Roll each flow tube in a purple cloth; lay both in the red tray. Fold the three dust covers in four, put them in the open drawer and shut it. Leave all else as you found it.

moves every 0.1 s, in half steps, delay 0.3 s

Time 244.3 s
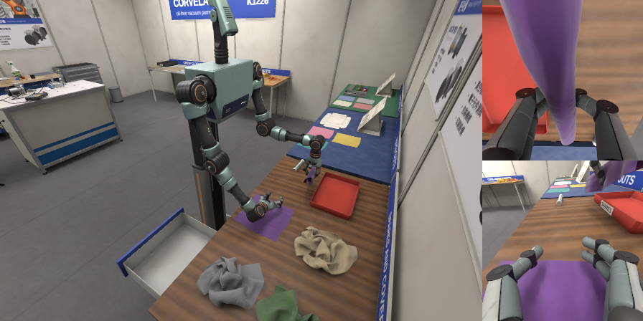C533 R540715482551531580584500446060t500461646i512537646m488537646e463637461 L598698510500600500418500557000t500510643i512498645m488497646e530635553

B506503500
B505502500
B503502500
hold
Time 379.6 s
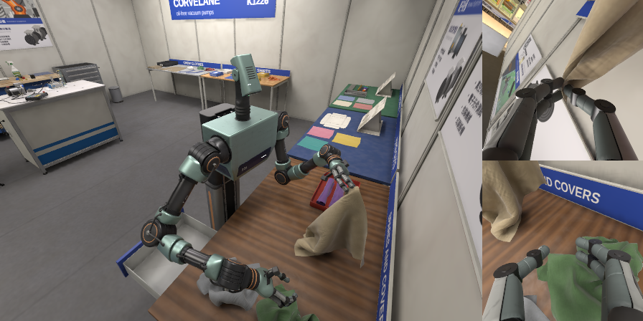C533 R532692345581558510513500401040t500471646i512528647m488528646e417660381 L591627401495501400577564497000t500510646i512495647m488494647e555684498

hold
hold
L499500503
R499498503
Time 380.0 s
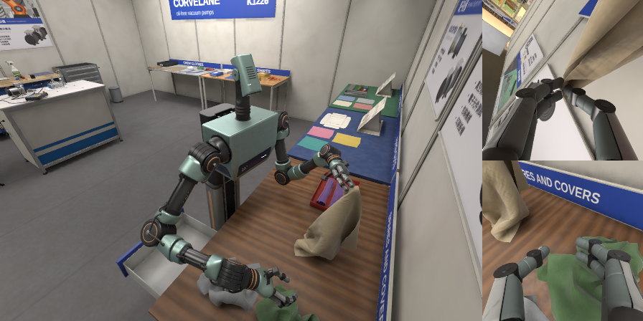C533 R532692345581558510513500401040t500471646i512528647m488528646e416660381 L591627401495500400576565496000t500510646i512495647m488494647e555684498

L500500504
hold
hold
hold
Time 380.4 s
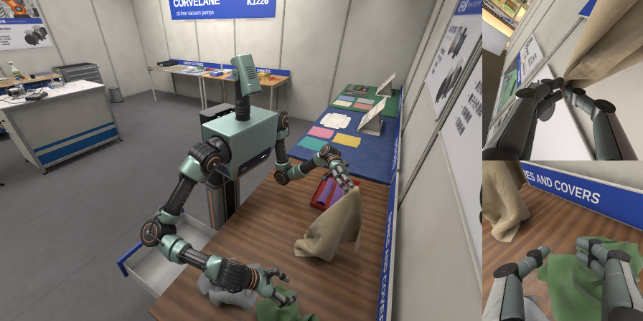C533 R532692345581558510513500401040t500471646i512528647m488528646e416660381 L591627401495500400576564496000t500510646i512495647m488494647e555684498

hold
hold
hold
hold
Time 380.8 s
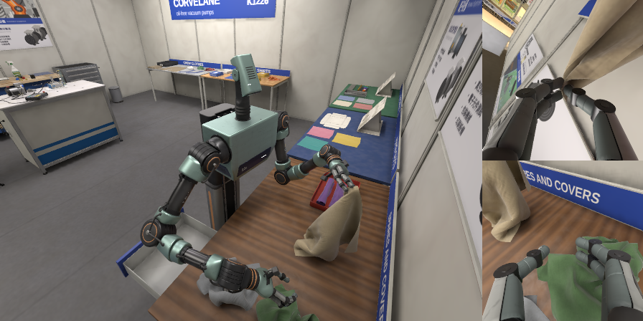C533 R532692345581558510513500401040t500471646i512528647m488528646e416660381 L591627402495500400576564496000t500510646i512495647m488494647e555684499

hold
hold
hold
hold
